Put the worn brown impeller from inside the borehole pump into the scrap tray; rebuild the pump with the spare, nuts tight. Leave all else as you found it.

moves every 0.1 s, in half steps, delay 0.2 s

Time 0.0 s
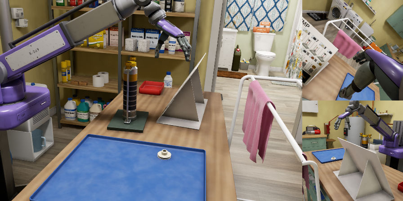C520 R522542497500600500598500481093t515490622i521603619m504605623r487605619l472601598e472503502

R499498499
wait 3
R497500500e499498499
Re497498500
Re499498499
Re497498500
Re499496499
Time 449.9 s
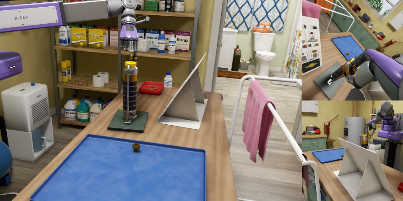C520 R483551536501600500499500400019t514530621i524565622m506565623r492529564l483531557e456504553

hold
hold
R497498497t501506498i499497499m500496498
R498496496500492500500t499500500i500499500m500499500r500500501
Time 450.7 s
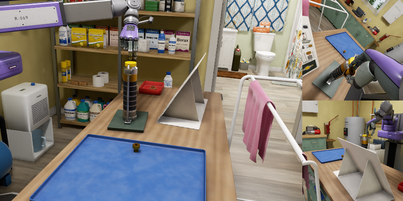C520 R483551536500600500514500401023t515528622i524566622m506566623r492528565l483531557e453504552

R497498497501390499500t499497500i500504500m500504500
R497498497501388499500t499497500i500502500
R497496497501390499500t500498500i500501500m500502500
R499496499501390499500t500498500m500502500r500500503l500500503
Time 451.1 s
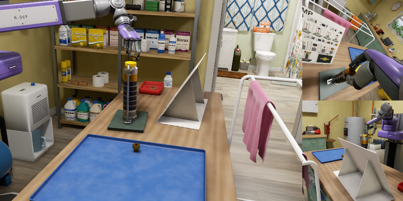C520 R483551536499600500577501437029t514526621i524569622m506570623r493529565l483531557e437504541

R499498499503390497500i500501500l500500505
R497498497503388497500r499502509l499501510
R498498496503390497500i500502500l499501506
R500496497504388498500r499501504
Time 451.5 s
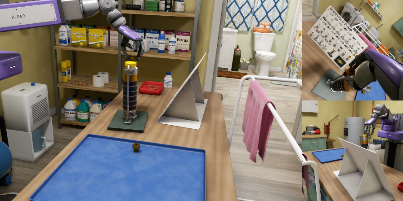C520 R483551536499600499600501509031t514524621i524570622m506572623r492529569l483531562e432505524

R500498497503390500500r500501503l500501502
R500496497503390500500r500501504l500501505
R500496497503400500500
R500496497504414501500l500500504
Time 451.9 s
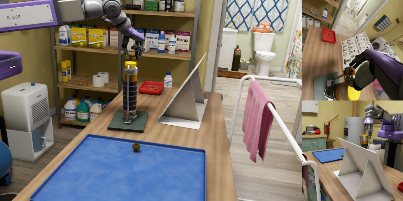C520 R483551535500600498565501576032t514524621i524571622m506572623r492531576l482532567e442504510

R499498499503446503500l500500501
Rl501500501
R499498499501496501500
R497496497
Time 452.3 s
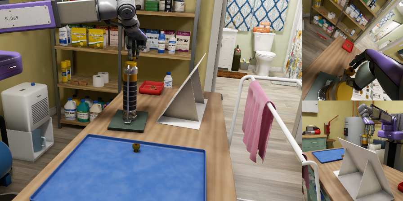C520 R483551536500600500530500595032t514524621i524571622m506572623r492531578l482532570e453504506

hold
hold
hold
R497498497
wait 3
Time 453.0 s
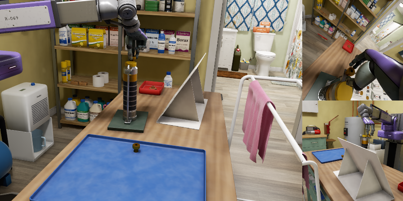C520 R483551535500600500530500595032t514524621i524571622m506572623r492531578l482532570e453504506

Rt501502501m500496500
Rt501506501i500496501m500493500
Rt501509500i500492500m500493500
Rt500505500i500492500m500495500
Rt500500499m501500500
Rt500504499i500498500m500498499
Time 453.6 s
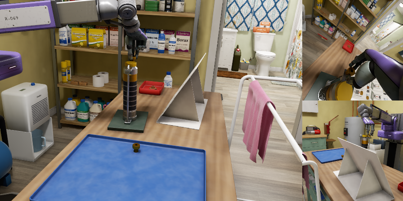C520 R483551535500600500530500595022t515529622i524566623m506566623r492531578l482532570e453504506

Rt501510497i499496499m500495498r500499497l500500499
Rt501515495i499494498m500492497r500499496l501499496
R497498497500518500500t501512496i499495499m500494498l502499496
R497498497500548500500r500499496l502500496
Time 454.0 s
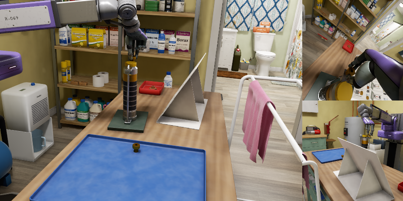C520 R483551535500600500530500595020t515529622i524565623m506565623r492531576l482532569e453504506

R497498497499578499500t501511497i499494499r500499496l502500496
R499498499499598499500t502512497m500493498r500499496l501499496
R499498499499608499500t502513496i499493498m500492497r500499496l501499496
R497498497500610497500t503515495i499492498r500499496l500499496
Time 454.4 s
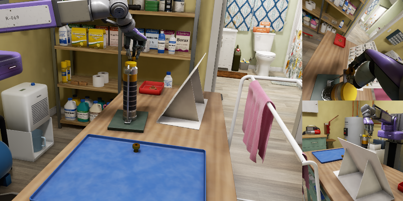C520 R483551535499600500571501571020t515530622i524565623m506565623r492530572l484531563e441504510

R497498497500612497500m499491497r500499496
R499498499499612499500r500499496l500500498
R499498499499614499500i498492498r500499496l500501498
R499496499499612499500
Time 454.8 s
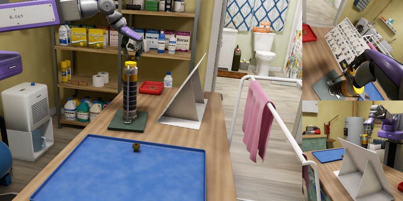C520 R483551535499600501600501501019t515531622i525565623m506565623r492528568l483530559e431505524

R499496499499612499500
R499498499497614500500r500501497
R500498497497614500500
R500496497497612500500
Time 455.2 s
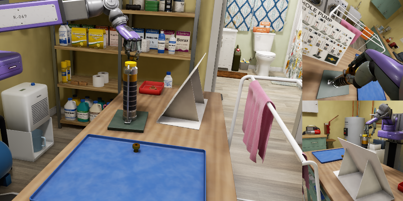C520 R483551535500600501571501430019t516530622i524565623m506564623r492528565l483531557e437504542

R500496497499606501500
R498496496499596501500
R498496496497570503500
R497496497497536503500
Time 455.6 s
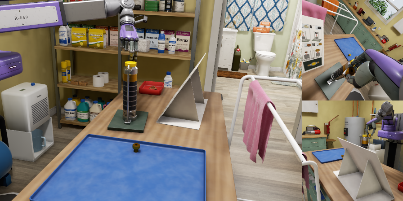C520 R483551535501600501506501400019t515530622i524564623m506564623r492529564l483531557e454504552

hold
hold
hold
R497496497501498501500t501508498i499496500m500497499
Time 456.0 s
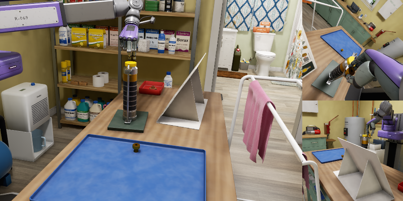C520 R483551536500600500490500400019t515530622i524564623m506564623r492529564l483531557e458504553

R497496497501492501500t499500500i500501500m500501500r500500501
R497496497500466500500t500499500r500500501
R497498497500434500500m500501500r500500499
R497498497500410500500t500500499i500501500m500501500r500500499
R497498497501396499500t500500499i500501500m500501500
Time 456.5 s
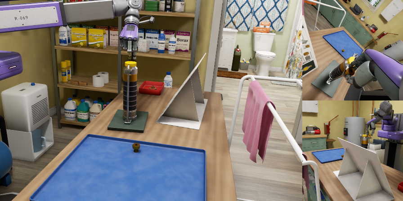C520 R483551535500600500506500400023t516527622i524565623m506565623r493529565l483531557e452504552

R499498499501390499500t500496500i500505500m500505500r500500501
R497498497500390497500t500495500i500505500m500506500r499500504l499501504
R499498499500390497500r499502509l499500508
R497498497501388499500t500499500l500499508
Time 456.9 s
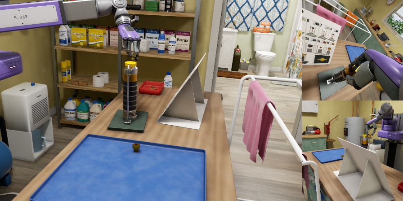C520 R483551535499600500571501429027t515526622i524568623m506568623r493529566l483531557e436504541

R499496499501388499500m501501500r500501506l500501508
R499496499503388497500r500501503l500502504
R499498499504390498500r500501503l500502504
R498498496503390500500
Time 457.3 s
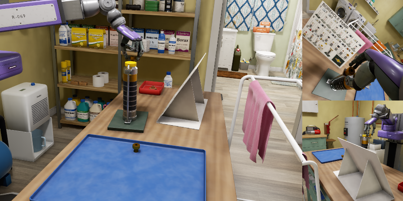C520 R483551535499600499599501490033t515523622i524571623m506572623r492530574l482531566e431505528

R500498497503388500500r499500502
R500498497503390500500
R500496497503398500500l500500501
R500496497503412500500
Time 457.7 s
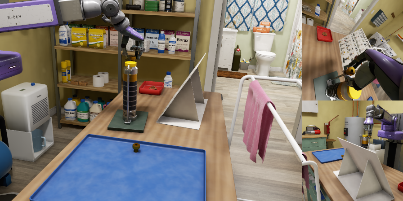C520 R482551535499600498578501562033t515524622i524571623m507572623r492531578l482533569e438504512

R499496499504446501500l500500501
R499498499
hold
hold
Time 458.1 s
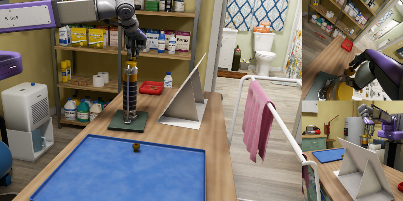C520 R483551535500600500530500595033t515524622i524571623m507572623r491531579l482532570e453504506

R499498499500500500500t500503500i499493500m500496500
Rt500507500i499492500m500493500
Rt499510500i500491499m500495500
Rt499504500m500494500
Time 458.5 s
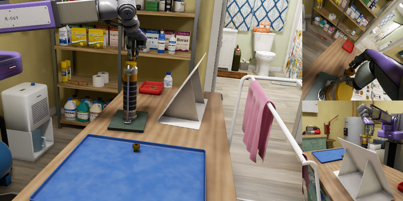C520 R483551535500600500530500595026t516526622i524566623m507568623r491531579l482532570e453504506

Rt500500499i500497500m500499500
Rt501506497i499495499m500496498r500500498l501500500
Rt502513496i498493499m499494498r501499496l501499496
Rt502516495i498491498m499493497l502499496
R497496497500518500500r500499496l502499496
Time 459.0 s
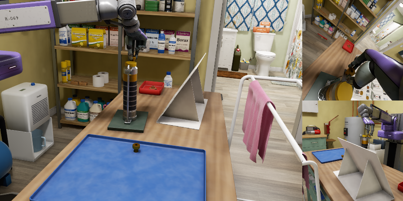C520 R483551536500600500530500595020t515529621i524563623m507565623r491531577l482532569e453504506

R497496497500548500500i499490497m500493497r500499496l502500496
R497498497500578500500i499490498r500499496l501499496
R497498497500598500500r500499496l501499496
R497496497499608499500r500499496l500499496
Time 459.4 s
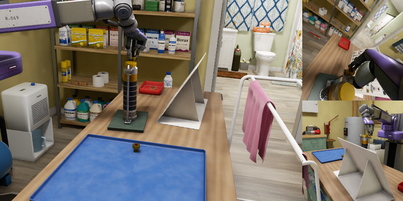C520 R483551535499600500557501582019t515530621i525563623m506565623r492529573l484531563e445505508

R497498497499610499500r500499496
R497498497500612497500r500499496l500500498
R497496497499612499500i497491498r500499496l500501498
R497496497499610499500
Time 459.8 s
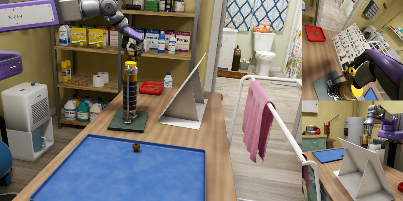C520 R483551535499600501598501520019t515530621i525563623m506565623r492528569l484530559e432505520

R497498497496610499500
R497498497497612500500i498490498r500500497
R497496497497612500500
R497496497497612500500
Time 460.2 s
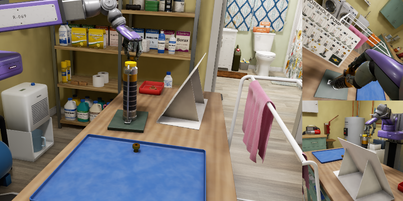C520 R483551535500600501589501454019t516530622i524563623m506564622r492528566l483531557e432505533

R497496497497612500500
R497496497499606501500
R497496497499594501500
R497496497499570501500
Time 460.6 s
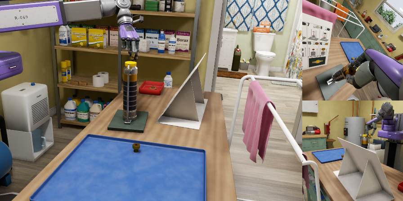C520 R483551535501600500522500402019t516529622i524563623m506564622r492528565l483531557e450504551

R497496497499534501500
hold
R496496499m500495499r500501498
hold
